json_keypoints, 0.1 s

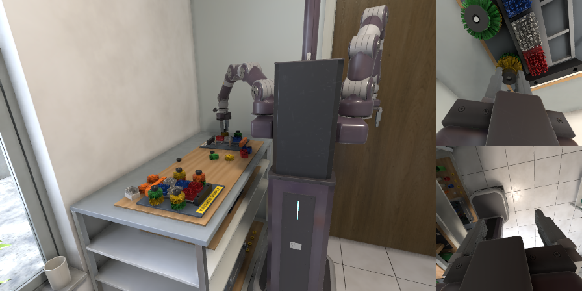R 307 -277 191, 0 0 -100, 0 -100 0, 94. L 432 546 89, 0 0 -100, -82 57 0, 27. Base. Camera -1042 -30 494, 87 37 -31, 38 -92 -5
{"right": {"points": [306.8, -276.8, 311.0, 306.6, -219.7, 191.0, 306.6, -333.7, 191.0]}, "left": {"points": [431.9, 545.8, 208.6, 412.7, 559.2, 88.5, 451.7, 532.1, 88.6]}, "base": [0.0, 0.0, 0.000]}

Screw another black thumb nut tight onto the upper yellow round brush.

{"right": {"points": [306.9, -276.3, 311.1, 306.6, -219.3, 191.1, 306.7, -333.3, 191.1]}, "left": {"points": [432.1, 546.5, 208.5, 424.0, 552.0, 88.5, 440.4, 540.5, 88.6]}, "base": [0.2, -0.1, 0.000]}
